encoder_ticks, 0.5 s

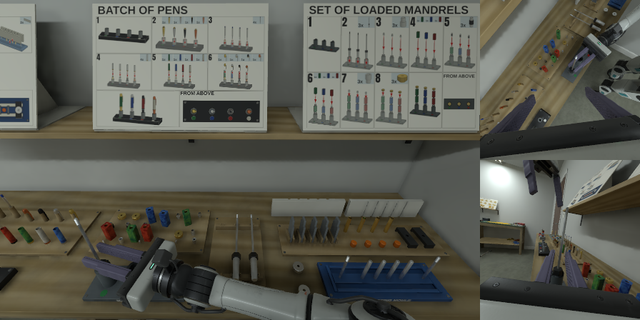R joints 52 -8 -90 62 -149 -13 22, 435 351 936, 20 98 0, 98 -20 0, 26. L joints 124 90 -97 96 105 -100 -35, 399 483 1098, 25 -24 -94, -70 -72 0, 128. Torso joints 374. Base. Head 4 31. Camera 160 7 1367, 85 6 -52, 7 -100 0
2636,1955,1029,2752,350,1901,2300,26,3459,3077,939,3135,3242,910,1654,128,374,0,0,2048,2095,2401

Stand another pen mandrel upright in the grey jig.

2586,2069,1128,2966,415,2109,2230,26,3460,3075,940,3135,3243,908,1656,128,373,0,0,2048,2095,2401
